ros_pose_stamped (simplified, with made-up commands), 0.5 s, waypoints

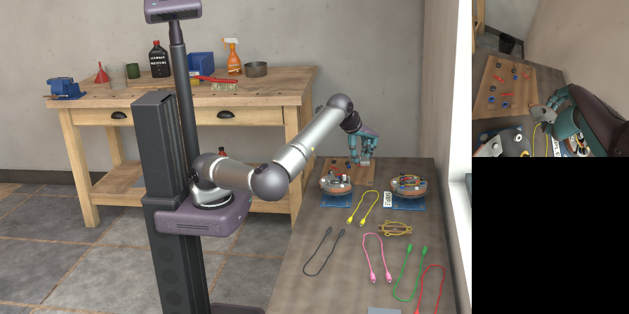R 514 180 117, 1 -1 -100, 53 85 0, 28, tips 15 26 124, 23 69 125, 6 69 125, -10 43 56, -22 42 51. Base. Camera 662 -1427 829, -31 87 -39, 95 29 -10
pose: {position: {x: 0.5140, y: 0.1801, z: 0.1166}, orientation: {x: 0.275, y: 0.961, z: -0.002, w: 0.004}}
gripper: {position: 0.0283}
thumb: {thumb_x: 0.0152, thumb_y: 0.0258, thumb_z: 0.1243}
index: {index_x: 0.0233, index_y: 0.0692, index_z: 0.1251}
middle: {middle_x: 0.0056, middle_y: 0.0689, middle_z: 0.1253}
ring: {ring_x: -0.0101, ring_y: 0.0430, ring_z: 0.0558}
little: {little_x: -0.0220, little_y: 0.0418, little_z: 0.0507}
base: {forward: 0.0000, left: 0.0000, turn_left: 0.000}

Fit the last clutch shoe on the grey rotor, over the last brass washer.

pose: {position: {x: 0.4701, y: 0.1352, z: 0.1028}, orientation: {x: 0.409, y: 0.913, z: -0.002, w: 0.004}}
gripper: {position: 0.0134}
thumb: {thumb_x: 0.0163, thumb_y: 0.0443, thumb_z: 0.1196}
index: {index_x: 0.0224, index_y: 0.0604, index_z: 0.1231}
middle: {middle_x: 0.0055, middle_y: 0.0592, middle_z: 0.1222}
ring: {ring_x: -0.0102, ring_y: 0.0433, ring_z: 0.0556}
little: {little_x: -0.0216, little_y: 0.0418, little_z: 0.0506}
